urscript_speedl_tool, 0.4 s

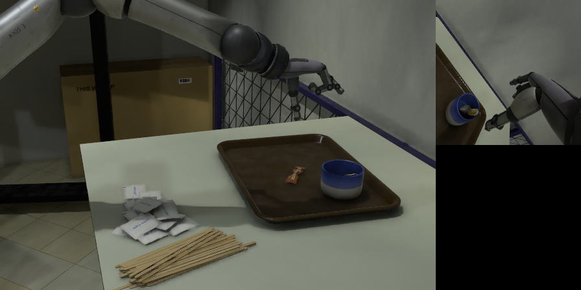R 192 304 964, 44 90 2, 85 -42 32, 60, tips 12 -10 103, 12 89 104, 6 37 62, -8 34 55. Camera 507, 0 38 93, 100 0 0

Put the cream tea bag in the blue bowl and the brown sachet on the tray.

halt
